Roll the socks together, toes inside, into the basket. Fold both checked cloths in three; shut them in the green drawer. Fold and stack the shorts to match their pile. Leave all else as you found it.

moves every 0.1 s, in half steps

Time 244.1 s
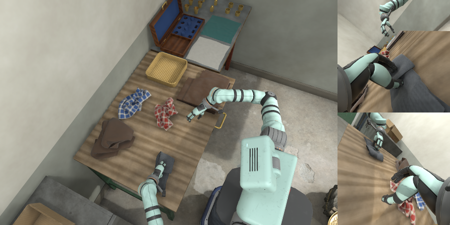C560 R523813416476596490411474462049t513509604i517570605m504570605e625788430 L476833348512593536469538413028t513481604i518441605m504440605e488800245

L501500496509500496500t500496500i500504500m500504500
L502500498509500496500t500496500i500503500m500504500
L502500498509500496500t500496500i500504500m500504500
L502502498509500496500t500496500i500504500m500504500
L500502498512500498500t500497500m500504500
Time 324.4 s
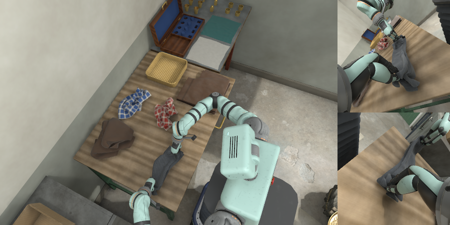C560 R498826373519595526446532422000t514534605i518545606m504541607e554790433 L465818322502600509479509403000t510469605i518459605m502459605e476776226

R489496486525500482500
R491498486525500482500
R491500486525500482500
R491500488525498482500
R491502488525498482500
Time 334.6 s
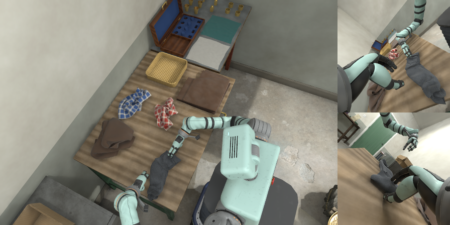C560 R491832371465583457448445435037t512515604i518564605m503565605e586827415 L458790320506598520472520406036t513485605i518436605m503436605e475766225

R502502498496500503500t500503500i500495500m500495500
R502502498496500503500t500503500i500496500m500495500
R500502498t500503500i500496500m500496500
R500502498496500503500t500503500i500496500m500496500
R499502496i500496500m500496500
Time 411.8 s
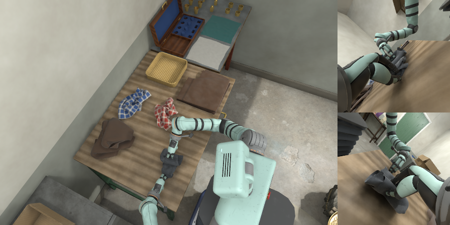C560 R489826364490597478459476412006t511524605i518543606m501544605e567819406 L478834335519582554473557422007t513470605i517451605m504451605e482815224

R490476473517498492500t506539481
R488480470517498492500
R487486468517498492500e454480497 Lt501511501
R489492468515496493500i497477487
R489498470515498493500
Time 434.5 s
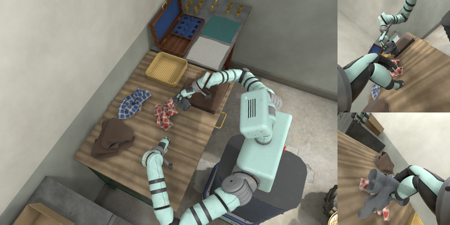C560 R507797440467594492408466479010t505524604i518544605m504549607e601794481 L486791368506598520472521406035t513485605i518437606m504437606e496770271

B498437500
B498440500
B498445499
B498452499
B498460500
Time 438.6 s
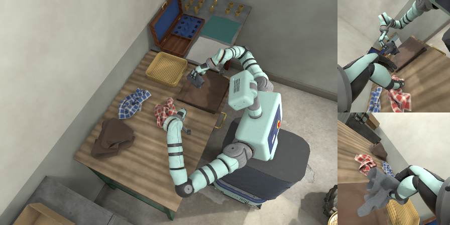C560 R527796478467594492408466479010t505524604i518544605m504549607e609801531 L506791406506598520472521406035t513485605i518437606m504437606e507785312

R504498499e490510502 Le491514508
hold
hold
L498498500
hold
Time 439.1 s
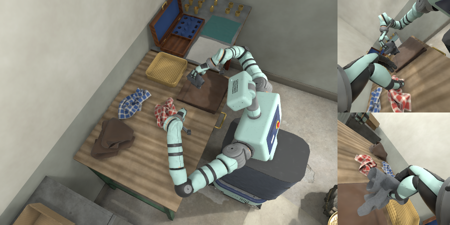C560 R528796478467594492408466479010t505524604i518544605m504549607e608802531 L506791406506598520471521407035t513485605i518437606m504437606e506786312

hold
hold
hold
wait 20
R491498508500502500500 L499496504
R477498519500504500500 L494496509
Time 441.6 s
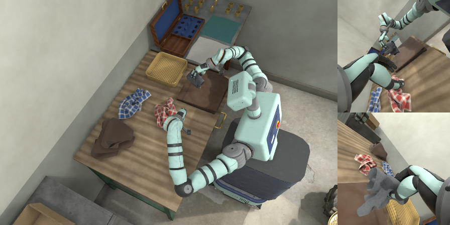C560 R527797479467594492408466480010t505524604i518544605m504549607e608802531 L506791407506598520471521407035t513485605i518437606m504437606e506786313

R466498532500504502500 L487496517
R455496540500506502500 L482496522
R450498543500508502500 L479496527
R446496546501510504500 L478496529
R447496548501510504500e465520487 L476496532
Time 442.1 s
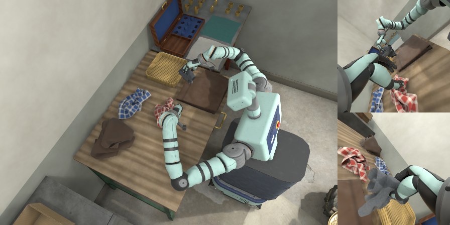C560 R514797490466594494407465485010t505524604i518544605m504549607e602805529 L500791413507598520471521407035t513485605i518437606m504437606e501788321

R447496548501510504500 L474496532
R445498548501510504500 L472496532
R446498546501510504500 L472496532
R446496546501510504500 L471496535
R446498546501510504500 L469498535
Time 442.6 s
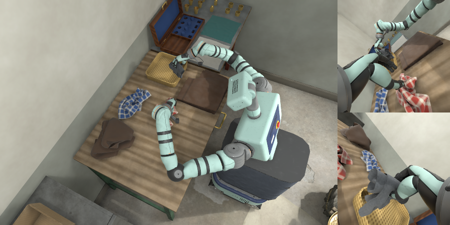C560 R498797504464593497407464493009t504524604i518544605m504549607e592807525 L492791423507598520471521407035t513485605i518437606m504437606e497789332

R448504546500510502500 L467498538
R448510546500510502500 L465496538
R448516544500512502500 L463496538
R449522541502512502500 L462496541
R451522539502510502500 L462496541
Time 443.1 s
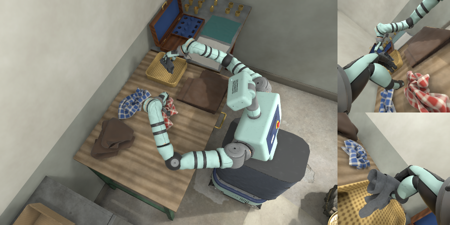C560 R482802517464593501407464502009t503525604i518543605m504549607e583807520 L481790434507598520471521407035t513485605i518437606m504437606e495788346

R456522536500510502500 L465496536
R465518530501508504500 L473498528
R478514521503506504500 L482498520
R489504508502504502500 L492496510
hold
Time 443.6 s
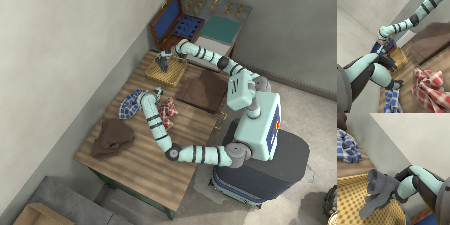C560 R474807524463593503407463507009t503525604i518543605m504549607e577807516 L474791441507598520471521407035t513485605i518437606m504437606e494787356

L502496498
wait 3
R502496500
hold
R504494499
hold
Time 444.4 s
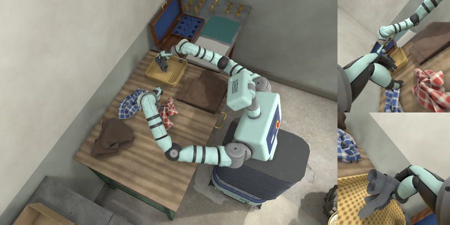C560 R474807524463593503408463508009t503525604i518543605m504549607e577807516 L474791441506598520471521407035t513485605i518437606m504437606e494787356

hold
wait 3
R502496498
Re504482507
Re513464516
Re515458515
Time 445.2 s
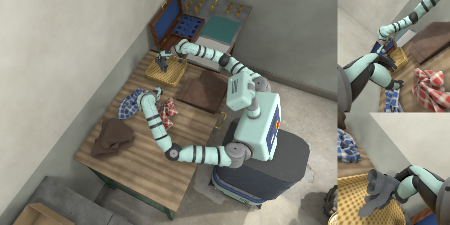C560 R473807524463593504408463508009t503525604i518543605m504549607e579803519 L473791441506598520471521407035t513485605i518437606m504437606e494787356

Re513458512
Re510460508
Re505470503
hold
hold
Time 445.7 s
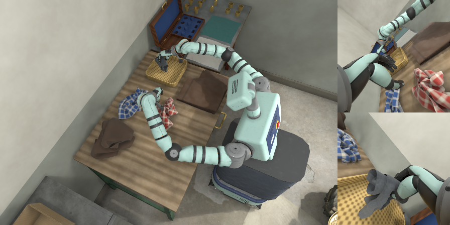C560 R473807524463593504408463508009t503525604i518543605m504549607e583794522 L474791441506598520471521407035t513485605i518437606m504437606e494787356

hold
R493500504499502504500
R484504510499502506500
R476508513502504510500
R473512516503506514500
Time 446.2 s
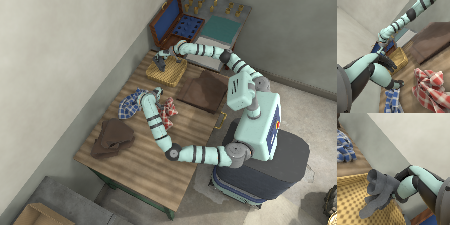C560 R469809527458590505410457510009t503525604i518543605m504549607e580796520 L474791441506598520471521407035t513485605i518437606m504437606e494787356

R477514515503506516500
R484518513503506516500
R496522509501506514500m500483491
R505524503500504510500
R516528499
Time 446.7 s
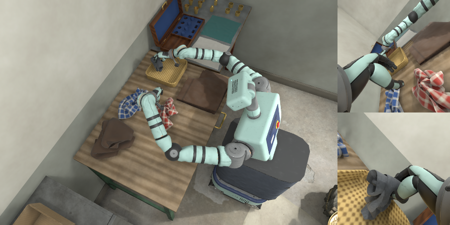C560 R466815530448585508416448513009t502525603i518543605m503549607e581802520 L474791441506598520471521407035t513485605i518437606m504437606e494787356

R525530495
R529526494t514536484
R531522493500500498500
R533518493499500494500
R535516493499500494500
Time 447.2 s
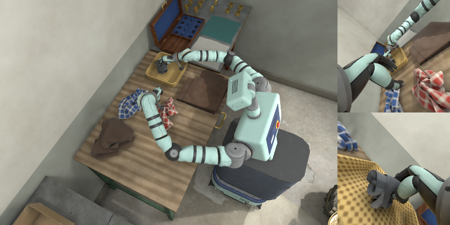C560 R474823529450586508415450513008t502525603i518543605m503549607e588807524 L474791441506598520471521407035t513485605i518437606m504437606e494787356

R537514492499500494500
R539512492498500492500
R537512492498500490500
R535510493498498488500
R535510493498498488500
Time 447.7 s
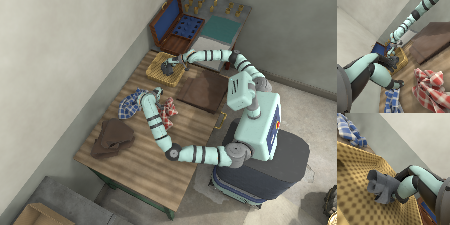C560 R484827527458590507411457514009t502525603i518543605m503549607e596806527 L474791441506598520471521407035t513485605i518437606m504437606e494787356

R533508493498500490500
R525504495498500492500
R518502496498500492500
R512502498
hold
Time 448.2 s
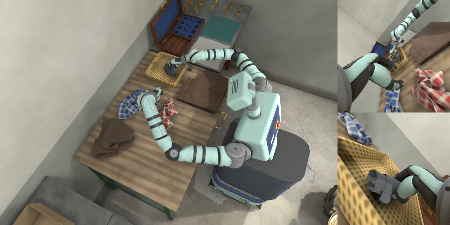C560 R489829527463593506408463514009t502525604i518543605m503549607e600805529 L474791441506598520471521407035t513485605i518437606m504437606e494787356

hold
hold
R498492498499500496500
R494486499498500490500
R492484500499500486500
R488484501498500482500
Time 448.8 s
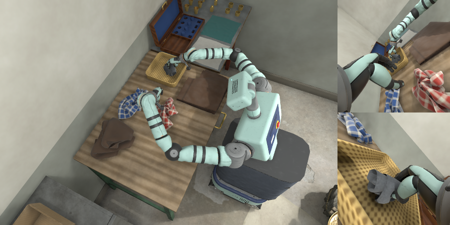C560 R488828527469595505406469514009t502525604i518543605m503548607e597803528 L474791441506598520471521407035t513485605i518437606m504437606e494787356

R484484501496500480500
R480488502498500482500
R478492501499500484500
R478492501499502484500
R478494501499502484500
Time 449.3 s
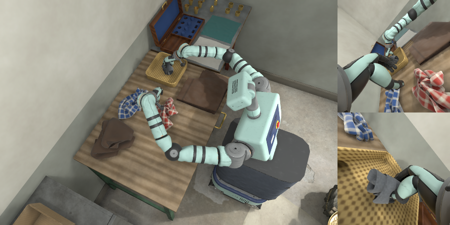C560 R482826528486599502402486515009t503524604i518542605m503548607e584798522 L474791441506598520471521407035t513485605i518437606m504437606e494787356

R480498500499500484500
R482502502499500486500
R484504501498500490500
R490506500498500492500
R494504499501500494500
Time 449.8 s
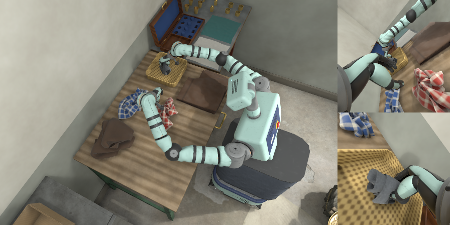C560 R477827529498600499401499515009t503524604i518542605m503548607e573796515 L474791441506598520471521407035t513485605i518437606m504437606e494787356

hold
R502498498
Ri498480489
hold
hold
Ri498480489
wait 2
R504498497
Rm501484492
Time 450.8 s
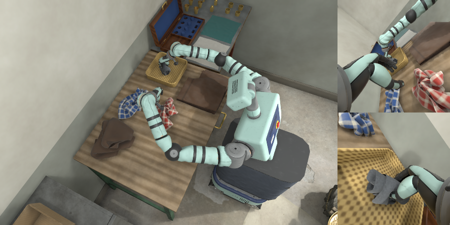C560 R477828528500600500401500515009t503524604i518542605m503548606e572796514 L474791441506598520471521407035t513485605i518437606m504437606e494787356

hold
hold
R502496498t513534486i498483491m499487493
R500496498501500504500t511517496i499500499m498500498
R498498498501500506500t510492501i500517501m499515499
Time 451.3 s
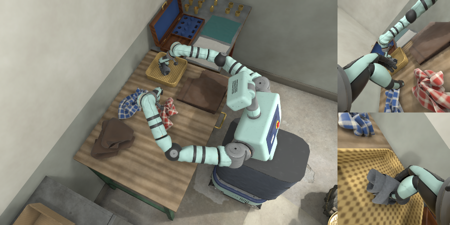C560 R476828528498600501401498515010t503523604i518544605m502549606e572796514 L474791441506598520471521407035t513485605i518437606m504437606e494787356

R498498500501500504500t510482501i500525501m501524499
R496496499501500504500t508480500i500523499m502522498
R496496499501500506500t505483499i500521498m501514499
R498496498501500506500t501494499i500509499m500504500
R500496498499500506500t499500500i500502500
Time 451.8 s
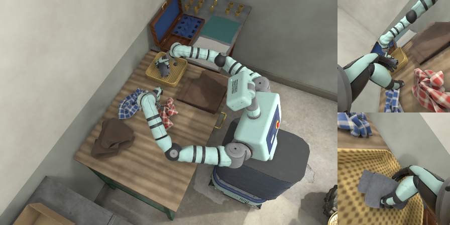C560 R474828529494600501401494515059t514503604i518575605m504574605e572797514 L474791441506598520471521407035t513485605i518437606m504437606e494787356

R498498498501500506500t499503500
R498498500501500506500
R498496500501500504500
R498496498501500506500
R497496496501500506500
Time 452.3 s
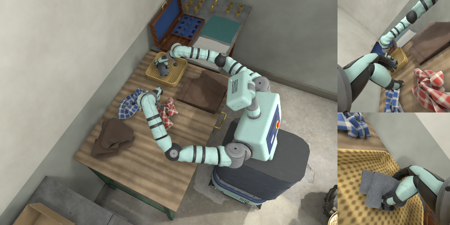C560 R473828529489599502402489515056t513505604i518573605m503573605e573798514 L474791441506598520471521407035t513485605i518437606m504437606e494787356

R498496498501500504500
R496496501499500506500
R496496499501500506500t499501500
R498498498501500506500
R500498498
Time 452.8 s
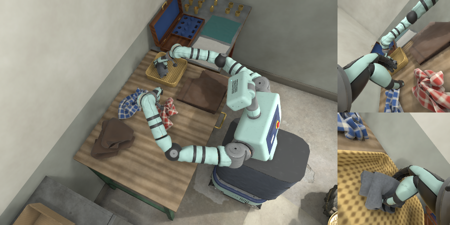C560 R471828529484599502402484515055t513505604i518573605m503573605e573799514 L474791441506598520471521407035t513485605i518437606m504437606e494787356

R500498500500500502500
hold
R504496497
hold
hold
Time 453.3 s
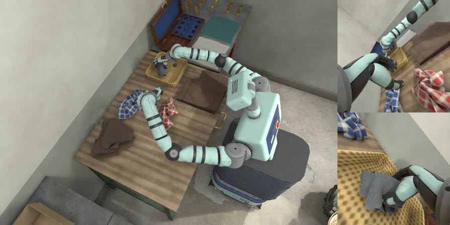C560 R470828530483599503403483515055t512506604i518573605m503573605e573799514 L474791441506598520471521407035t513485605i518437606m504437606e494787356

R498490498501500504500
R492482500502500508500
R488474501503500514500
R484464501504500518500e492490493
R490456500503500514500
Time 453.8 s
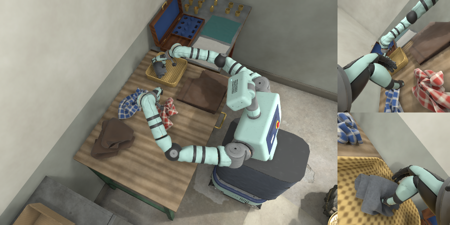C560 R466823530474597504404474514055t512506604i518573605m503573605e572798514 L474791441506598520471521407035t513485605i518437606m504437606e494787356

R499450496500498508500
R507448494499494504500
R509446494500492500500
R513448493501492496500
R515450493501492496500
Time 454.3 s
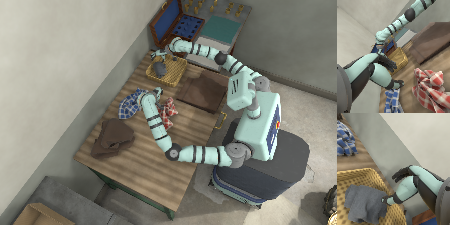C560 R467810529472596503404472509055t512506604i518573605m503573605e572792513 L474791441506598520471521407035t513485605i518437606m504437606e494787356

R520452490499490496500
R526456486499486494500
R532462485500486492500
R534466485501488494500
R530472488499490494500
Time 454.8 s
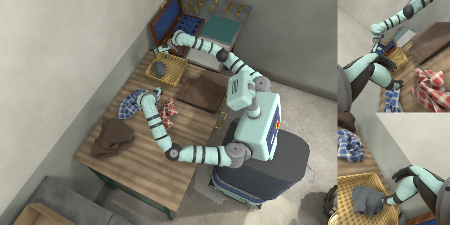C560 R474799526477597500403477498055t512506604i518573605m503573605e574787515 L474791441506598520471521407035t513485605i518437606m504437606e494787356

R524480489499492496500
R517488492500496498500
hold
hold
hold
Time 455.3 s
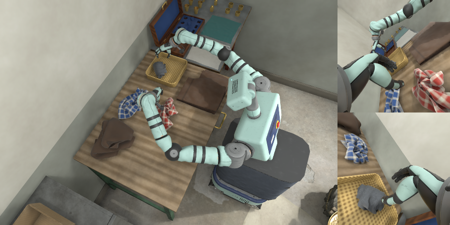C560 R477797525479598499402479495055t512506604i518573605m503573605e576786516 L474791441506598520471521407035t513485605i518437606m504437606e494787356

R503494487500494498500t500505500i500496500m500495500 L501496494498500500500
R508492478501488496500i500495500 L499496486
R510490469503482495500t500505500i500495500m500495500 L497496478496502503500
R512490459501478496500t500505500i500495500m500495500 L497498474495502503500
R514490450501476494500i500495500m500495500 L496498470494502501500
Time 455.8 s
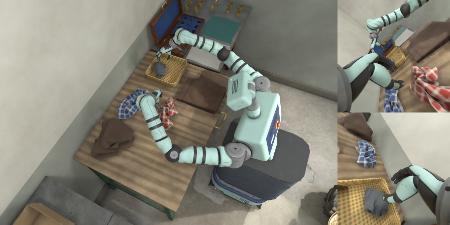C560 R479795517483599497404483480042t512512604i518566605m503566606e575785515 L472791436505598517470518406035t513485605i518437606m504437606e494786354

R516490448502474491500t500504500i500496500 L495500466494502501500
R517492443502472491500t501508499i500495499m500497499 L495502466492502502500
R518492439500472492500t500501500i500499500m500499500 L495500466493502504500
R520494441501472494500t500505499i500496499m500497499 L495500466495502503500
R522496440503474493500t500498500i500501500m501500500 L495502464494504501500
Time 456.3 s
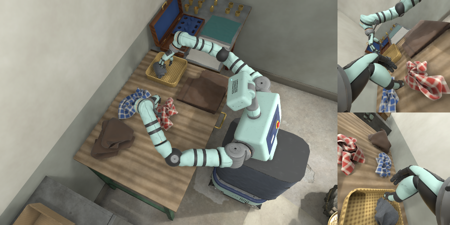C560 R484794502491600497411491455031t513518604i518561605m503562605e573785513 L470792427504599511468511406035t513485605i518437606m504437606e495785349

R523498436503474493500m500501500 L495504464492504502500
R525500433503474493500t500497501e492498493 L494504462493504504500
R528502431503474493500 L494508462493504504500
R530502428503474493500 L494510462492504502500
R528504431503476495500 L495508464492504502500
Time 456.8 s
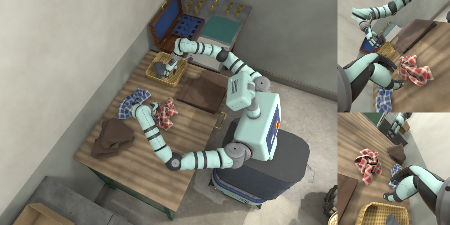C560 R491795483497600499425497434036t513515605i518563605m503563605e572784513 L468795416502600504464504407035t513485605i518437606m504437606e495785343

R527504435501478496500 L495510468493502504500
R523504446501482496500 L497508474495502503500
R518504461501488496500 L498504480496502501500
R510500481500494498500 L500500490
R505498495
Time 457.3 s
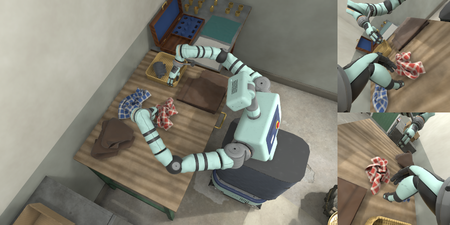C560 R495797472500600500433500426036t513515605i518563605m503563605e571785512 L467797411500600500463500407035t513485605i518437606m504437606e496786340

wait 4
R502496502
hold
hold
hold
R495504495496500503500t500495499i500506500m500505500 L507502496500502500500t500496500i500504500m500504500
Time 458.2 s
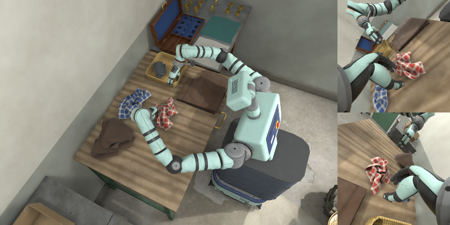C560 R495797472500600500433500426036t513515605i518563605m503563605e571785512 L467797411500600500463500407035t513485605i518437606m504437606e496786340

R487512488491500508500t500493499i500508500m500507500 L512510491500506500500
R480520482486500513500t500494500 L516518487500508500500t500499500i500501500m500501500
R475526479483500516500 L518524486500510500500t500492499i500506499m500503499
R471534480481500518500 L519532486500512500500t500498500i500501500m500501500
R471540478481500518500t500499500 L522536487500512500500t500494499i500505499m500503499
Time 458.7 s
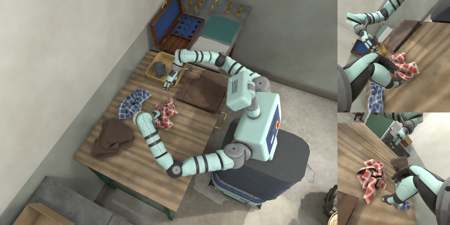C560 R488804467488598487434483427050t512508604i518571605m503570605e569796511 L471803408500600500455500411024t513478604i518443605m504441605e496790335

R471542480479500519500 L522540487500512500500t500502500i500498500m500499500
R471544480479500519500 L522542489500512500500m500499500
R474546483479500519500 L521546492500512500500
R476548485479500519500 L521548492500512500500
R479548486483500518500 L519550494500512500500
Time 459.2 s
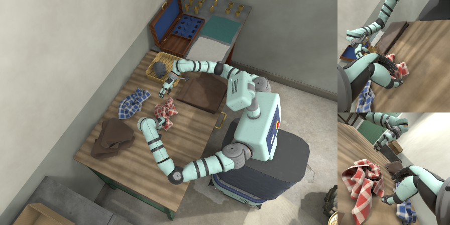C560 R479817461472591468440458432050t512508604i518571605m503570605e569814508 L476816405500600501445500416026t513480604i518441605m504441605e497798329

R481546488485502515500 L518548498500510498500
R502496502500500500500 L500480502500498500500
hold
hold
R502498500 L502500500
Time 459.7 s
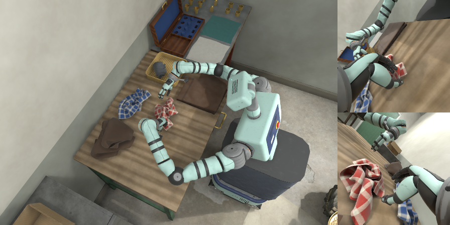C560 R479817461472590467440457433050t512508604i518571605m503570605e569814508 L476817405500600501444500417027t513480604i518441605m504441605e498798329

hold
Re498494500
Re505470513
Re509448523
Re508440521
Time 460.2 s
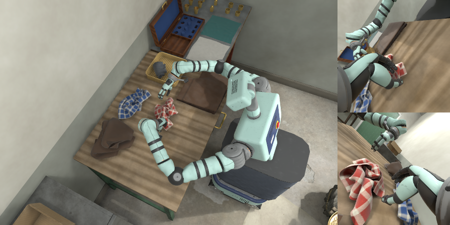C560 R479818461472590467440457433050t512508604i518571605m503570605e571808511 L476818405500600501444500417027t513480604i518441605m504441605e498798329

Re505440515
Re504440509
Re501444504
Re500446498
Re497452495
